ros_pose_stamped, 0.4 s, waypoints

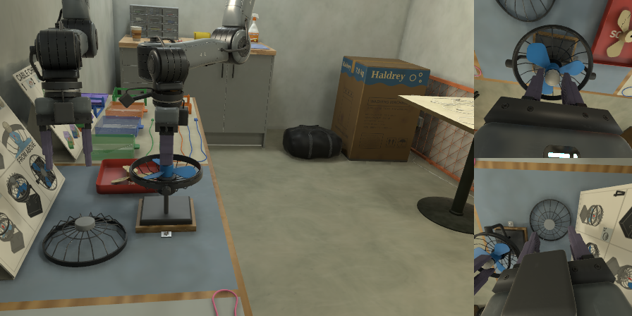R 537 -158 195, 21 6 -98, 27 -96 0, 58. L 420 23 163, 0 -1 -100, -100 -2 0, 37. Base. Camera 1273 64 514, -92 13 -38, 11 99 7
right_pose: {position: {x: 0.5366, y: -0.1582, z: 0.1949}, orientation: {x: -0.985, y: -0.134, z: -0.109, w: 0.015}}
right_gripper: {position: 0.0585}
left_pose: {position: {x: 0.4203, y: 0.0234, z: 0.1629}, orientation: {x: 0.715, y: -0.699, z: 0.003, w: 0.002}}
left_gripper: {position: 0.0366}
base: {forward: 0.0000, left: 0.0000, turn_left: 0.000}

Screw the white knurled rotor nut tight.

right_pose: {position: {x: 0.5366, y: -0.1578, z: 0.1950}, orientation: {x: -0.985, y: -0.134, z: -0.109, w: 0.015}}
left_pose: {position: {x: 0.4203, y: 0.0237, z: 0.1636}, orientation: {x: 0.947, y: -0.322, z: 0.000, w: 0.003}}
